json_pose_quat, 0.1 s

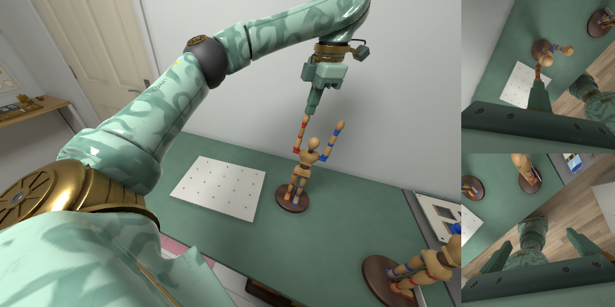R 379 -162 402, 0 0 -100, 0 -100 0, 110. L 575 230 389, -1 0 -100, -70 -72 1, 0. Base. Head 48 40. Camera 130 63 587, 51 57 -64, 74 -67 0
{"right": {"position": [0.379, -0.162, 0.402], "rotation": [0.002, -1.000, 0.000, 0.002], "gripper": 0.110}, "left": {"position": [0.575, 0.230, 0.389], "rotation": [0.001, 0.926, -0.376, -0.005], "gripper": 0.000}, "base": [0.000, 0.000, 0.000], "head": [0.838, 0.700]}

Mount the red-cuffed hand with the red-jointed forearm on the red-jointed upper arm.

{"right": {"position": [0.379, -0.161, 0.403], "rotation": [0.002, -1.000, 0.000, 0.001]}, "left": {"position": [0.575, 0.229, 0.395], "rotation": [0.002, 0.927, -0.376, -0.004]}}
